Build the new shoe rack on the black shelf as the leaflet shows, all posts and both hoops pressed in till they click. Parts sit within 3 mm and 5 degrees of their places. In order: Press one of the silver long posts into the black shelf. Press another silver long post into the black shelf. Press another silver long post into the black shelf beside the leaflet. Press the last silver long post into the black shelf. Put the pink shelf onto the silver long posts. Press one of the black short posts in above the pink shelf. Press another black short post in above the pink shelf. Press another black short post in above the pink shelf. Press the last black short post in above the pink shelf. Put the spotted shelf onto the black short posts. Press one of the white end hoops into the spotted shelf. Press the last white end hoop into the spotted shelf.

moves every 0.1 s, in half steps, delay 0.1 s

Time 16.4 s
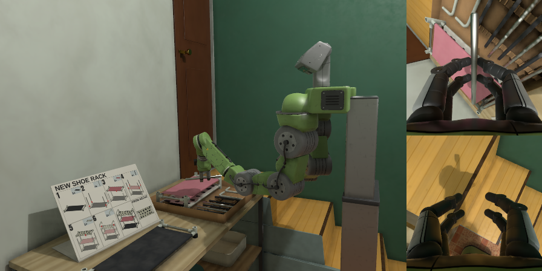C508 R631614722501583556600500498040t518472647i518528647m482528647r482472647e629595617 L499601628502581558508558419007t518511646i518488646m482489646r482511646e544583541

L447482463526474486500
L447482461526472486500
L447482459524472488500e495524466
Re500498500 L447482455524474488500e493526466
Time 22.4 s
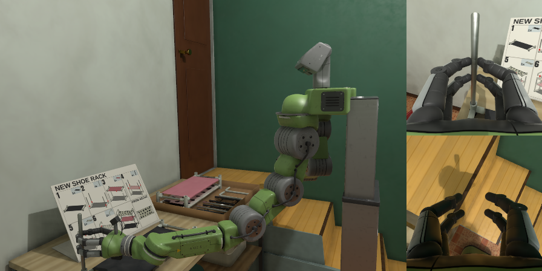C508 R631614722501583556600500498040t518472647i518528647m482528647r482472647e629595617 L401606475403499525525500597007t518511646i518488646m482488646r482511646e534601485

L502514498
L502510498
hold
hold
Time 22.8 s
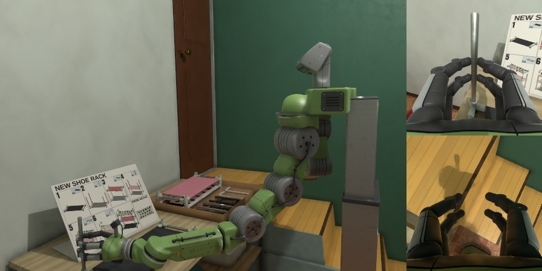C508 R631614722501583556600500498040t518472647i518528647m482528647r482472647e629595617 L401609475403499525525500597007t518511646i518488646m482488646r482511646e534601485

hold
L502504500t500483492i500525487m500524488r500476488
L502512500t500472483i500539473m500538474r500462474
L500522500t500466477i500545464m500545465r500455464
L500526500
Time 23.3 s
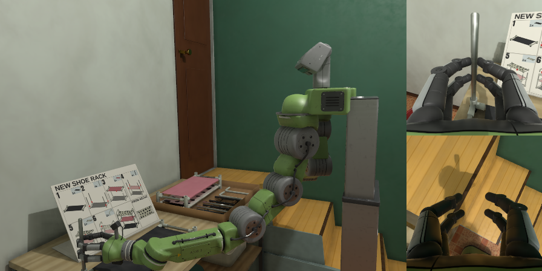C508 R631614722501583556600500498040t518472647i518528647m482528647r482472647e629595617 L401611475403499525525500597005t518510646i518489645m482489646r482511646e534602485

L504532500r500456465
Li500545464
L502516500
L502502500500500496500
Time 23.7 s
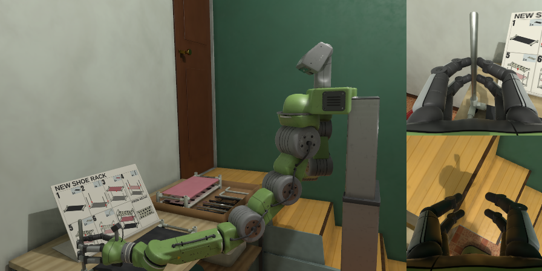C508 R632614722501583556600500498040t518472647i518528647m482528647r482472647e629595617 L401611475403497525525501597005t519509645i518489645m482490645r482510645e532601485

L502492500
L504486498
L504484498
hold
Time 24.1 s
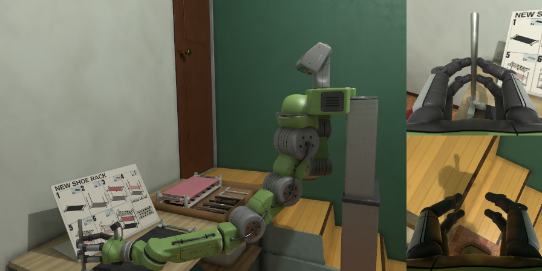C508 R631614722501583556600500498040t518472647i518528647m482528647r482472647e629595617 L401611475403499525525501597004t518509646i518489645m482489645r482510645e534602485

hold
hold
L502504500
L502510500t500474485i500536476m500536477r500465477
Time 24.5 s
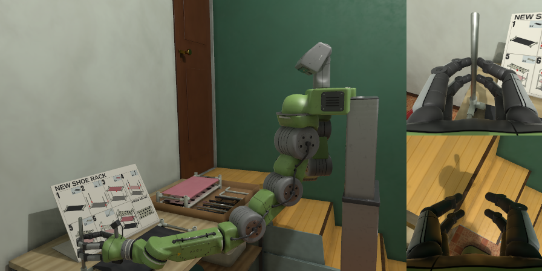C508 R631614722501583556600500498040t518472647i518528647m482528647r482472647e629595617 L401609475403499524524501597004t518510646i518489645m482489645r482510645e534602485

L502508500t500491496i500514494m500514494r500486494
Lt500501500i500500501m500500501r500500501
Lt500501500i500499500m500499500r500501500
Lt500501500i500499500m500499500r500501500
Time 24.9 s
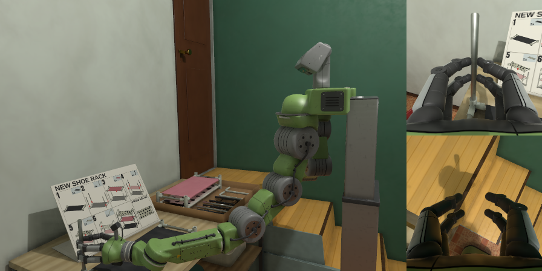C508 R631614722501583556600500498040t518472647i518528647m482528647r482472647e629595617 L401611475403499525525501597007t518511646i518488646m482488646r482511646e534602485

Lt500501499i500499499m500499499r500501499
Lt500505499i500496499m500495499r500504499
Lt500507500i500494500m500494500r500506500
Lt500505501
